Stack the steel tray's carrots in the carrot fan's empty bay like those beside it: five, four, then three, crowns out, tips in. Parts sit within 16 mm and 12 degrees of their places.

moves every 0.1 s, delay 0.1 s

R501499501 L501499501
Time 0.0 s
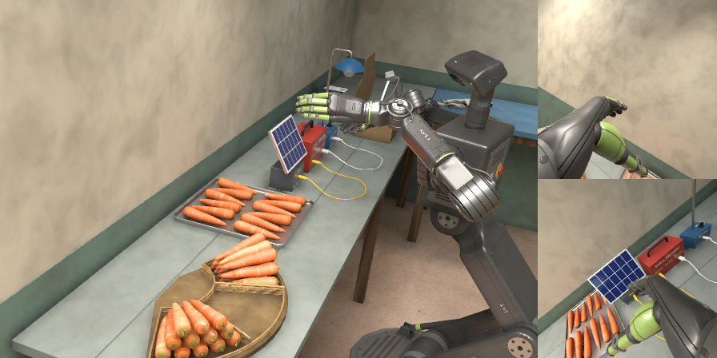C524 R580663735428548450456523587096t515488623i521606624m504606625r487607622l472604602e657663800 L538619639437541566578540549096t515512623i521394624m504394625r487393622l472396602e626640561

R501497501 L501497501
R500492501e500493500 L501491501e500492500
R500485501e500485500 L500484502e500484500
R500478502e500479500 L500477502e499479500
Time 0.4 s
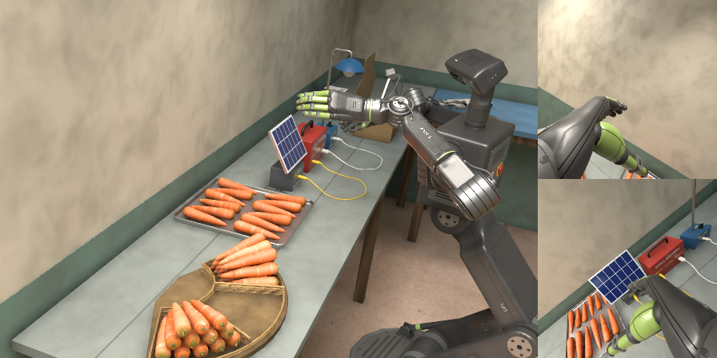C524 R580660735428548450456523587096t515488623i521606624m504606625r487607622l472604602e657662800 L539616639437541566578540549096t515512623i521394624m504394625r487393622l472396602e626639561

R501474502e499476500 L501473502e498477501
R501474501e499476500 L501475501e499478500
R501479500e500479500 L501479501e500479500
R500479501e500479500 L500478501e500478500
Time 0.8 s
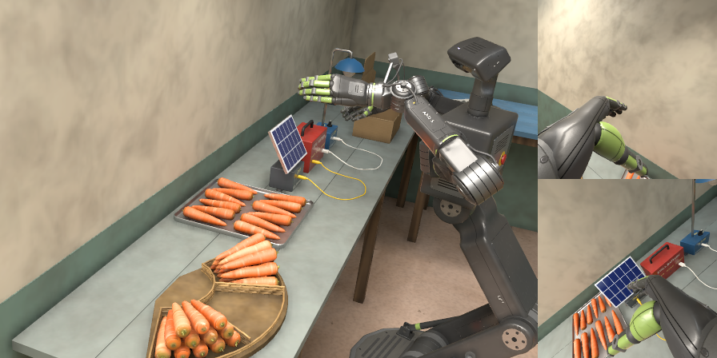C524 R580650735428548450456523587096t515488623i521606624m504606625r487607622l472604602e657652800 L539606639437541566578540549096t515512623i521394624m504394625r487393622l472396602e625629561

R500478501e500478500 L500477501e500478500
R501477501e500478500 L501477501e500479500
R501479501e500479500 L502478501e500479500
R501478501e501479500 L501477501e500478500
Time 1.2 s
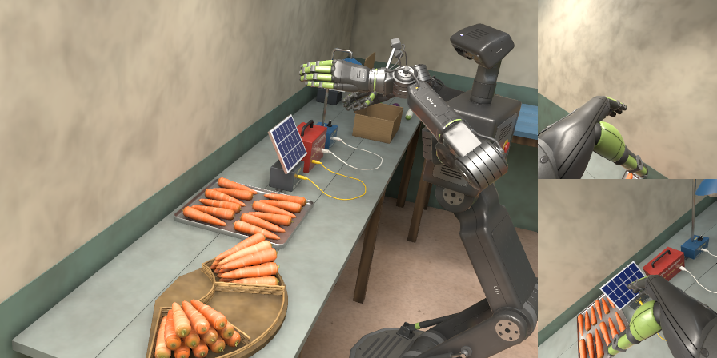C524 R579639735428548450456523587096t515488623i521606624m504606625r487607622l472604602e657640800 L538595639437541566578540549096t515512623i521394624m504394625r487393622l472396602e626618561

R501480501e501479500 L501479501e501478500
R501485501e502483500 L501485502e502482500
R501493501 L501492501e502491499
L502497501
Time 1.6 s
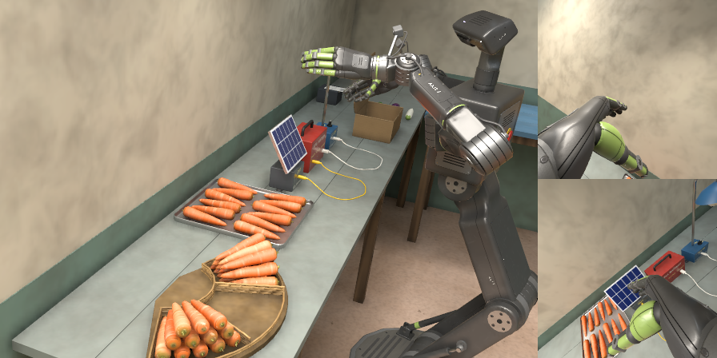C524 R579633735428548450456523587096t515488623i521606624m504606625r487607622l472604602e657634800 L538589639437541566578540548096t515512623i521394624m504394625r487393622l472396602e626611561

hold
hold
hold
hold
B502505492
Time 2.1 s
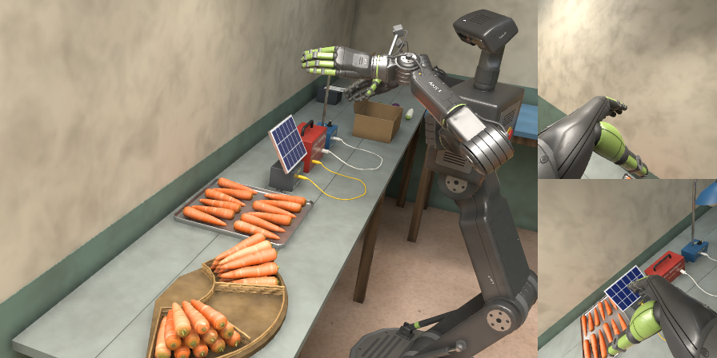C524 R579633735428548450456523587096t515488623i521606624m504606625r487607622l472604602e657633800 L538589639437541566578540549096t515512623i521394624m504394625r487393622l472396602e626610561

B506516476
B510528458
B514536446
B515539441
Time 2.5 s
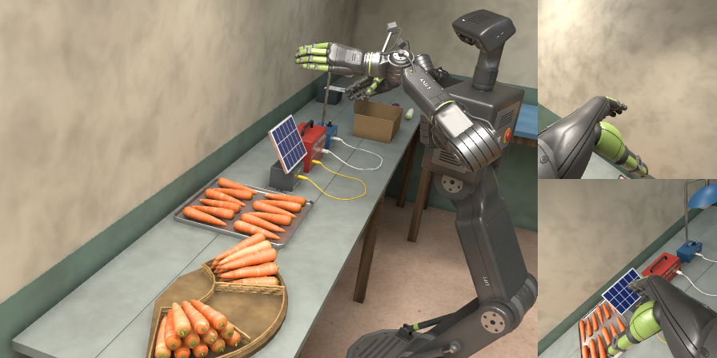C524 R579633739424548457464523590096t515488623i521606624m504606625r487607622l472604602e661633794 L530588646443541571581541541096t515512623i521394624m504394625r487393622l472396602e605610560

B515537444
L501499503 B512529456
B507517473
hold
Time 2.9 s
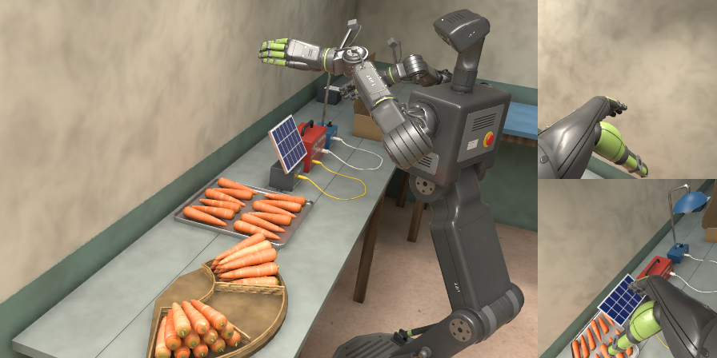C524 R573633742419549469478523595096t515488623i521606624m504606625r487607622l472604602e666633787 L510590658455541579587539529096t515512623i521394624m504394625r487393622l472396602e577610562

hold
hold
hold
hold
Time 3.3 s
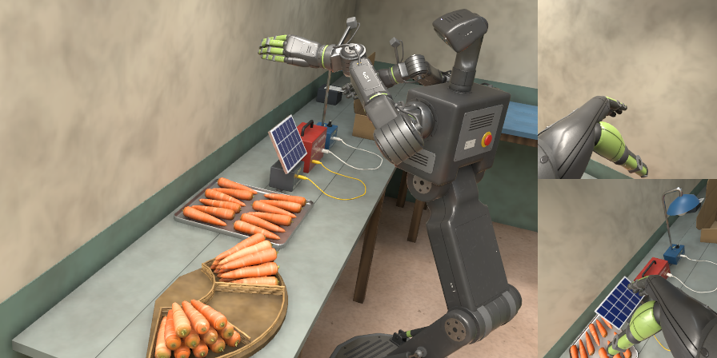C524 R576633744418548469478523595096t515488623i521606624m504606625r487607622l472604602e666633787 L513589660455541579587541528096t515512623i521394624m504394625r487393622l472396602e578610562

hold
hold
hold
hold
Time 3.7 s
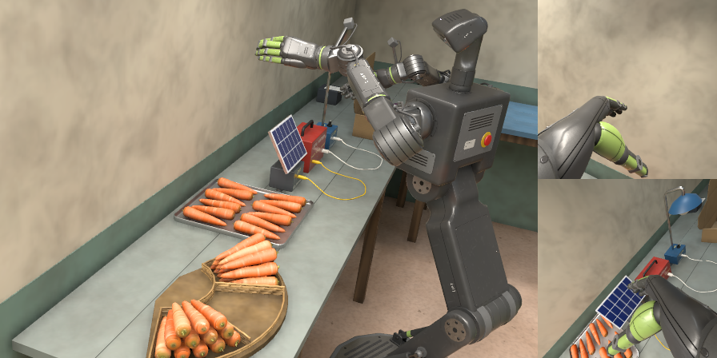C524 R574633743418549469478523595096t515488623i521606624m504606625r487607622l472604602e666633787 L511589659455541579587540528096t515512623i521394624m504394625r487393622l472396602e578610562

hold
L501499500
Li501500500r500505501
Lm501500500r500528499l501515506
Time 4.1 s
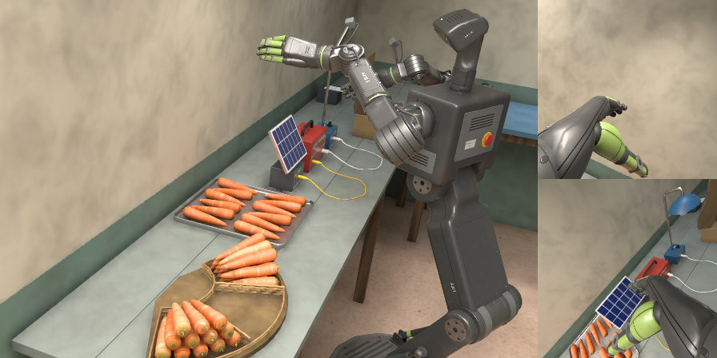C524 R575633743418548469478523595096t515488623i521606624m504606625r487607622l472604602e665633787 L511589659455541579587540528096t515512623i521394624m504394625r487393622l472396602e578610562

Li502500500m502500500r501560478l505546502
Lr502558452l507563477
Lr504534448l506547454
Lr502508467l504518458
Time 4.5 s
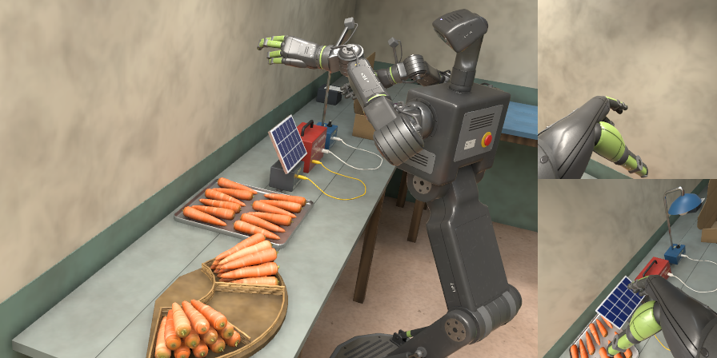C524 R574633743418548469478523595096t515488623i521606624m504606625r487607622l472604602e666633787 L511589659455541579587540528096t515512623i523395624m506394625r490458588l477454593e578610562

Ll500500480
Ll501500496
Lr500500499l500500498
L501498500
L499498500498500501500l500499497
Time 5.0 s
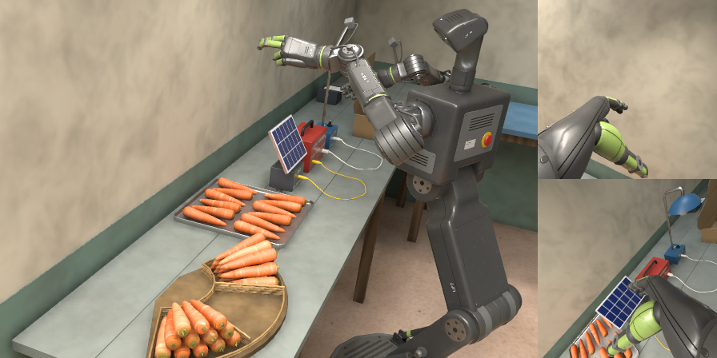C524 R574633743418548469478523595096t515488623i521606624m504606625r487607622l472604602e665633787 L511589659455541579587540528096t515512623i523394624m506394625r490460567l479462562e578610562

L496497500496500501500e494499502
L494497501495500502500e491500503
L491497501493500502500e489499503
L489497500491501502500e488499504
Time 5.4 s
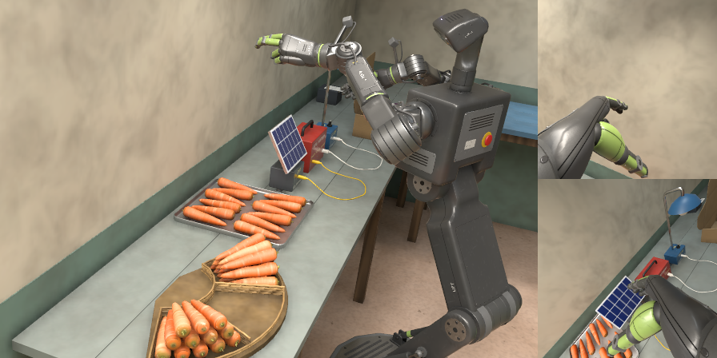C524 R575633743418548469478523595096t515488623i521606624m504606625r487607622l472604602e665633787 L509589659454545577586543526096t515512623i523394624m506394625r490460566l479461559e574610563

L487496499490501503500e487499505
L485497500489501503500e484500506
L483497500487502503500e482500507
L481498500486502503500e481500508
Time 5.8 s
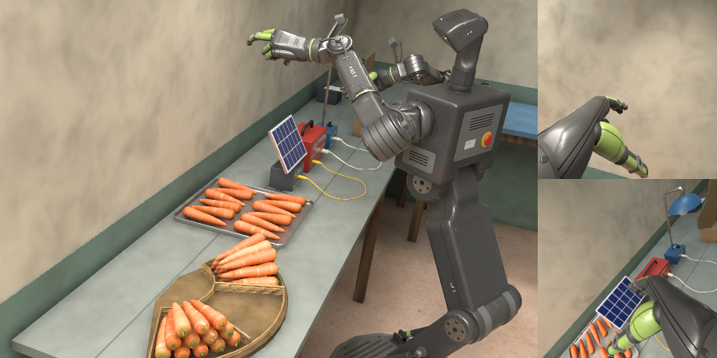C524 R574633743418548469478523595096t515488623i521606624m504606625r487607622l472604602e666633787 L502588658454555570585550517096t515512623i523394624m506394625r490460566l479461559e568610566

L479500500485503503500e479501510
L477502500483504503500e478502511
L476504500482505503500e477502513
R501499500 L475507500482505502500e477504513
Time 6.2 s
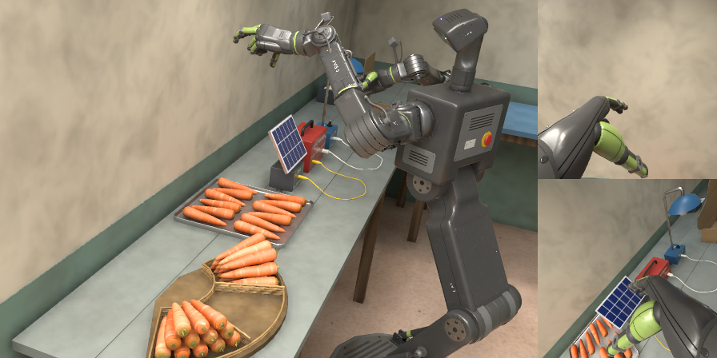C524 R574633743418548469478523595096t515488623i521606624m504606625r487607622l472604602e666633787 L493589657455567559584554502096t515512623i523394624m506394625r490460566l479461559e561610569

L475509500481507502500e476505515
L474513500480509501500e476506516
L474516501480510501500e476508517
L474519501481512501500e477509518
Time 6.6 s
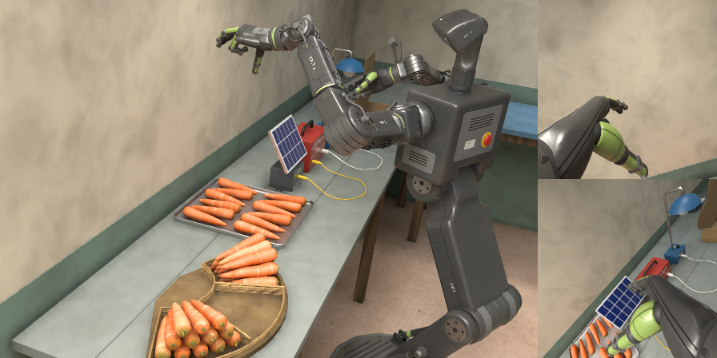C524 R574633743418548469478523595096t515488623i521606624m504606625r487607622l472604602e665633787 L480595657460582540582552475096t515512623i523394624m506394625r490460566l479461559e547613577

L475522502481514501500e478512518
L476526502481515500500
L477529502482517500500
L478534503483519500500
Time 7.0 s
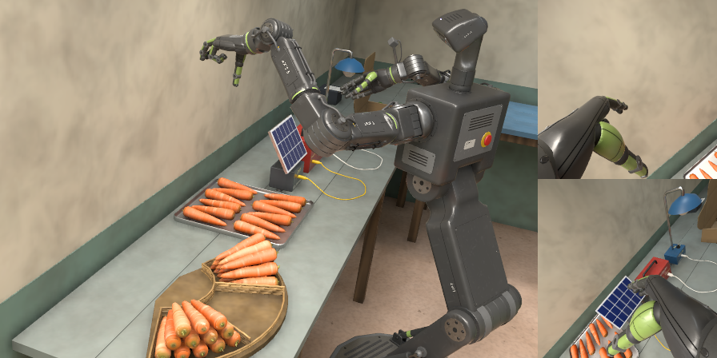C524 R574633743418548469478523595096t515488623i521606624m504606625r487607622l472604602e666633787 L470605657467591526575542449096t515512623i523394624m506394625r490460566l479461559e540617583

L480536504484520500500
L483538504486521500500
L485541505488522500500e487518520
L487542505490522501500e488521522
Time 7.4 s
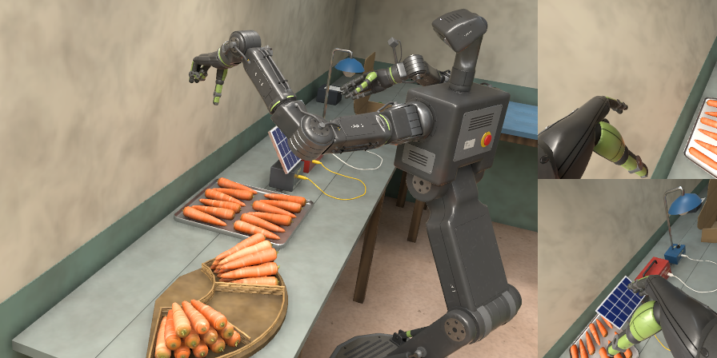C524 R574633743418548469478524595096t515488623i521606624m504606625r487607622l472604602e666633787 L460623658474596512553525419096t515512623i523394624m506394625r490460566l479461559e531626593

L490544506491523501500e488522522
L493545506493523500500e491520520
L495545507495522500500e493520519
L498544507497521501500e494522519
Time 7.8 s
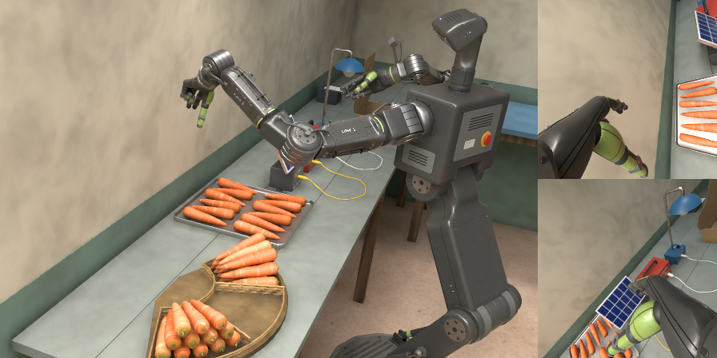C524 R574633743418548469478523595096t515488623i521606624m504606625r487607622l472604602e666633787 L456640660477597509526515405096t515512623i523394624m506394625r490460566l479461559e527633600

L501543507499521501500
L503541507501519501500
L504539507501518501500
L505535506502516501500
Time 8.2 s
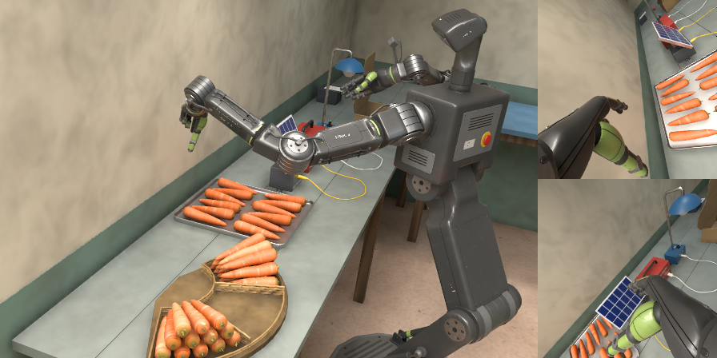C524 R574633743418548469478523595096t515488623i521606624m504606625r487607622l472604602e666633787 L455660664479597514496514401096t515512623i523394624m506394625r490460566l479461559e525641607

L507532507503515501500
L508529506503513501500
L508526505503511501500e501515512
L507521504503508501500
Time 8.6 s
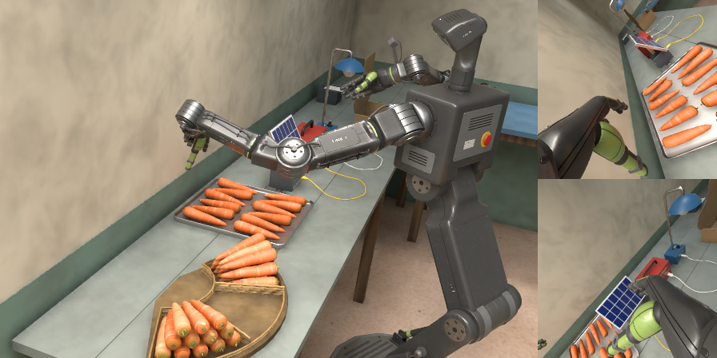C524 R574633743418548469478523595096t515488623i521606624m504606625r487607622l472604602e666633787 L457676667482596523472517406096t515512623i523394624m506394625r490460566l479461559e525649613

L507517503503507501500
L505512502502505501500
L504508502501504501500
L504504501
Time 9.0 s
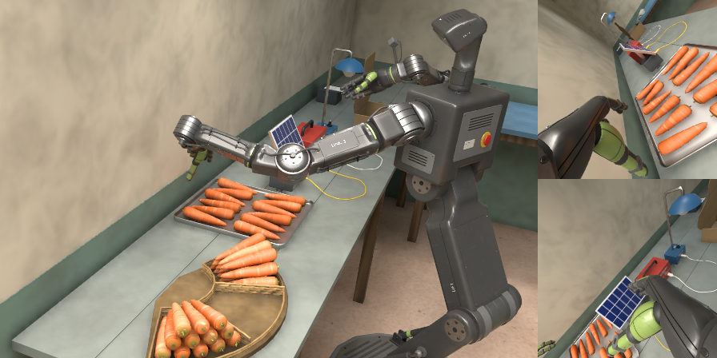C524 R574633743418548469478523595096t515488623i521606624m504606625r487607622l472604602e666633787 L459683669483595528464520409096t515512623i523394624m506394625r490460566l479461559e525652614

hold
hold
hold
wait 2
L503497500
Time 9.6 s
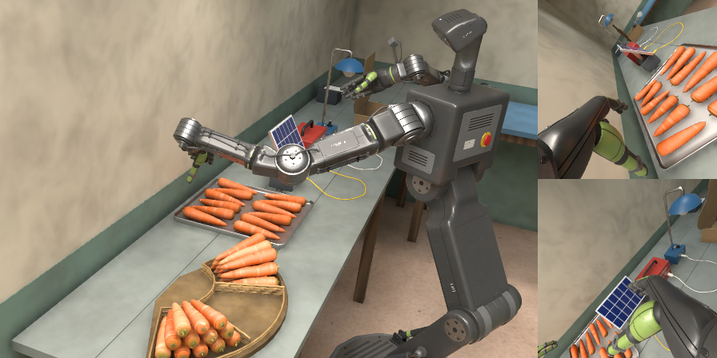C524 R574633743418548469478523595096t515488623i521606624m504606625r487607622l472604602e666633787 L459684669483594528462520410096t515512623i523394624m506394625r490460566l479461559e525652615

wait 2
L502498500
hold
Lt500496501i500506501m500505500
L503503499t500488501i500515501m500512500
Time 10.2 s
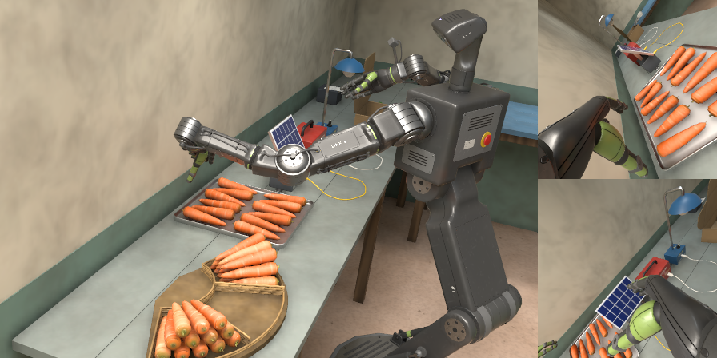C524 R574633743418548469478523595096t515488623i521606624m504606625r487607622l472604602e666633787 L459684669483594528462520410096t515511623i523396625m506395625r490460566l479461559e525652614

L504509499i501514501m500512500
L504513499t500487500i501511500m500512500
L504513499t500488500i500511500m500512500
L505513499501500500500t500487500i500511500m500512500
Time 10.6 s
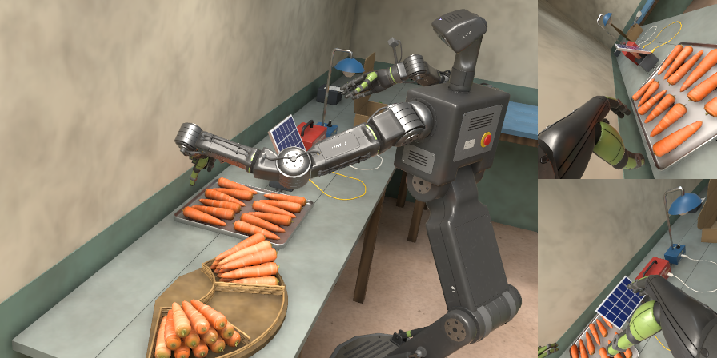C524 R574633743418548469478523595096t515488623i521606624m504606625r487607622l472604602e666633787 L460689669483594528462520410072t515497624i524412626m506409625r490460566l479461559e526654614

L505513499t500487500i500511500m500512500
L504513499t500488500i500511500m500512500
L504512499t500490500i500505500m500507500
L505513499t500498500i500505500m500505500
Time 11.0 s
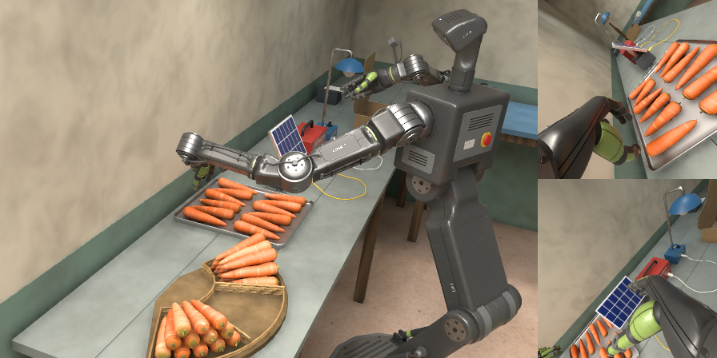C524 R574633743418548469478523595096t515488623i521606624m504606625r487607622l472604602e666633787 L461695668483594529462521410039t515481624i524427626m506425625r490460566l479461559e528657613

L504512500t500498500i500502500m500503500
L504513500t500498499i500503499
L505513499t501487497i499507498m500506498r500499498l500500498
L505512499t500498500i500502500m500502500r500500499l501500500
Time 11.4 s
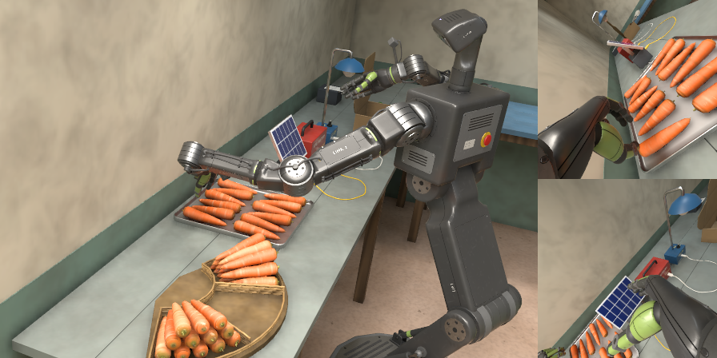C524 R574633743418548469478523595096t515488623i521606624m504606625r487607622l472604602e666633787 L463702668483594529462521410031t515476623i524431625m506429625r490460566l479461559e529660613

L504512499t500492499i500504500m500505499r500500498l500500499
L504513499t499506502i500496501m501497501r500500501l500500501
L504513499l500500501
L504512499
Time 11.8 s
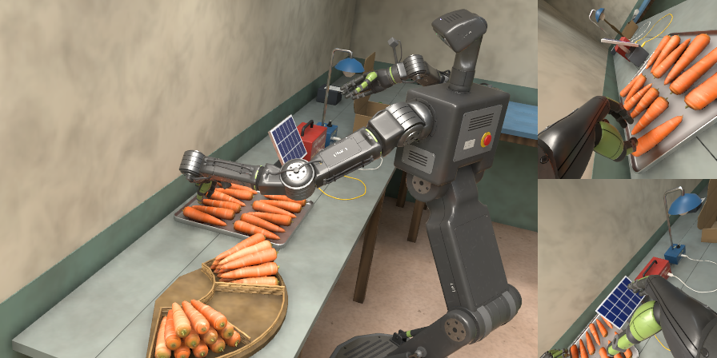C524 R574633743418548469478523595096t515488623i521606624m504606625r487607622l472604602e666633787 L464707668483594529462521410028t515474624i523431625m506431625r490460565l479461559e530662613

L504511499t500502500m500499500
L503506499
L502501500
hold
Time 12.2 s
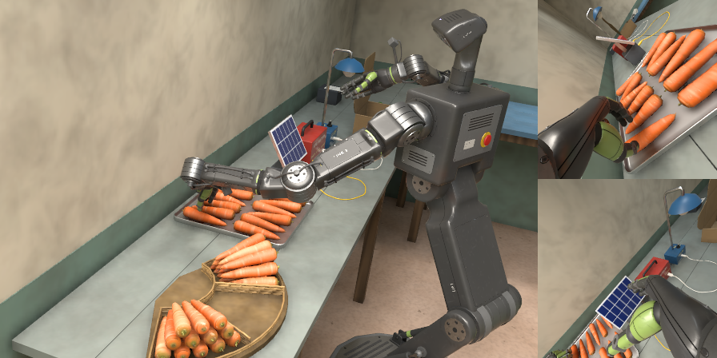C524 R574633743418548469478523595096t515488623i521606624m504606625r487607622l472604602e666633787 L464711668483594529462521410034t515478624i523429625m507429625r490460566l479461559e531664614

hold
L502498500
hold
L501499500
L499507500503500501500
L496515502505499501500
L496518503505499501500
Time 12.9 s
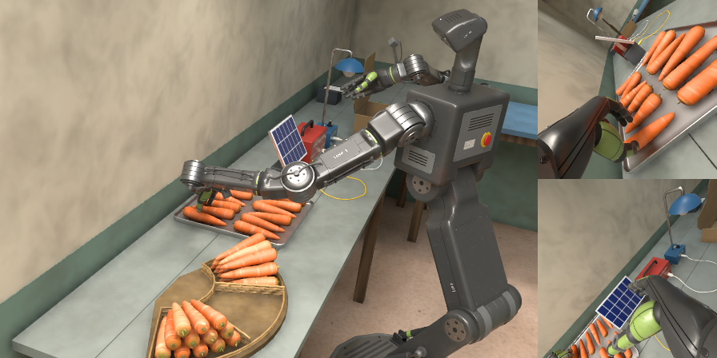C524 R574633743418548469478523595096t515488623i521606624m504606625r487607622l472604602e666633787 L464714668483593531462523410034t515478624i523429625m507429625r490460566l479461559e531664615

L497517503503499501500
L499515502
L500512502500500501500
L501506501
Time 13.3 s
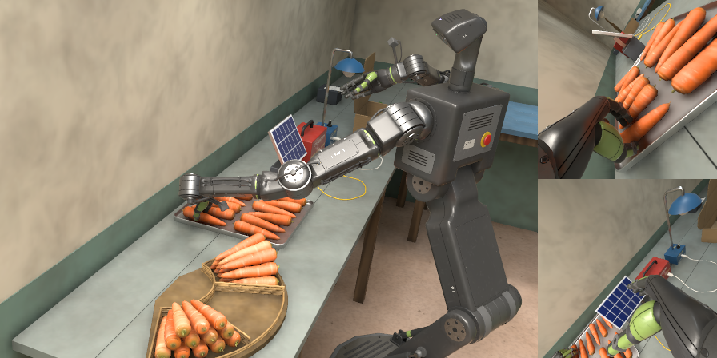C524 R574633743418548469478523595096t515488623i521606624m504606625r487607622l472604602e666633787 L462722670481592535463526411034t515478624i523429625m507429625r490460566l479461559e529665623

hold
hold
Lt500495500i500505500m500504500
Lm500505500
Lt500495500i500505500
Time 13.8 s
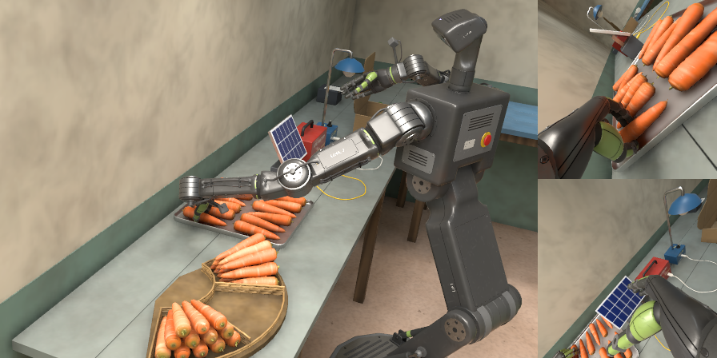C524 R574633743418548469478523595096t515488623i521606624m504606625r487607622l472604602e665633787 L462723670481592535463526411029t515475624i523431625m507431625r490460566l479461559e529665623

Lt500501500i500505500m499500500
Lt500496499i500502499m500501499
Lt501490498i500503499m500504499r500500498l500500498
Lt502484496i499505498m500507498r500500497
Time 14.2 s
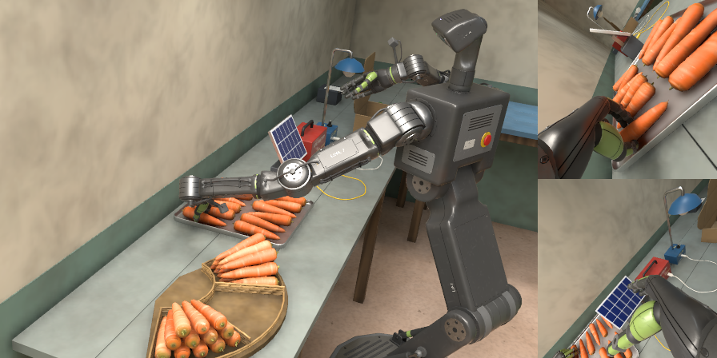C524 R574633743418548469478523595096t515488623i521606624m504606625r487607622l472604602e665633787 L462723670481592535463526411026t515474624i524434625m506432625r490460566l479461559e529665623

Ll501500497
L502497500t501486496i499507498m499507497r500500497
L501487500500499499500r500500497l501499498
L501476499500496498500m500507498r500500497l500500498
